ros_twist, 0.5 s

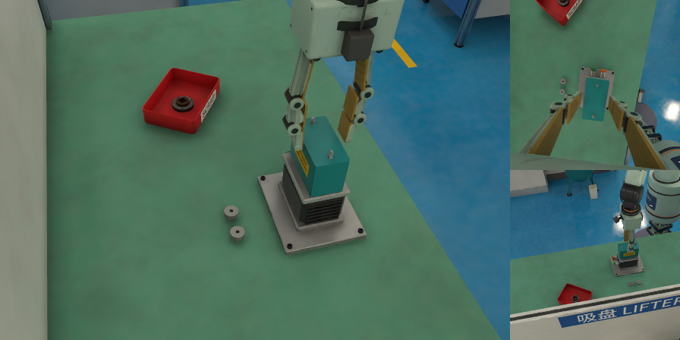R 555 413 197, 1 0 -100, -25 -97 -1, 71. Base. Camera 102 818 732, 58 -36 -73, -50 -87 3

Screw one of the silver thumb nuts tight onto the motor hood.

twist: {linear: {x: 0.004, y: 0.133, z: 0.052}, angular: {x: 0.00, y: 0.00, z: -0.22}}
gripper: {position: 0.049}
cmd_vel: {linear: {x: 0.000, y: 0.000}, angular: {z: 0.000}}
